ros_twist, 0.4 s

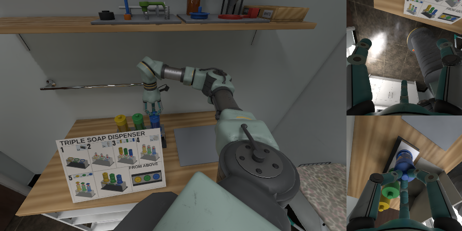R 506 -408 239, 0 0 -100, -73 68 0, 11, tips 0 -13 146, 14 8 146, -11 6 146. L 430 141 483, 0 0 -100, 0 -100 0, 142, tips 0 82 147, 71 -41 147, -71 -41 147. Base. Head -50 41. Camera 81 -66 693, 48 -57 -66, -76 -65 0

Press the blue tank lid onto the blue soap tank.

right_twist: {linear: {x: -0.001, y: 0.002, z: -0.025}, angular: {x: 0.00, y: 0.00, z: 0.00}}
right_gripper: {position: 0.000}
right_thumb: {thumb_x: 0.000, thumb_y: 0.000, thumb_z: 0.000}
right_index: {index_x: 0.000, index_y: 0.000, index_z: 0.000}
right_middle: {middle_x: 0.000, middle_y: 0.000, middle_z: 0.000}
left_twist: {linear: {x: -0.001, y: 0.001, z: 0.000}, angular: {x: 0.00, y: 0.00, z: 0.00}}
left_gripper: {position: 0.142}
left_thumb: {thumb_x: 0.000, thumb_y: 0.000, thumb_z: 0.000}
left_index: {index_x: 0.000, index_y: 0.000, index_z: 0.000}
left_middle: {middle_x: 0.000, middle_y: 0.000, middle_z: 0.000}
cmd_vel: {linear: {x: 0.000, y: 0.000}, angular: {z: 0.000}}
head: {pan: 0.00, tilt: 0.00}
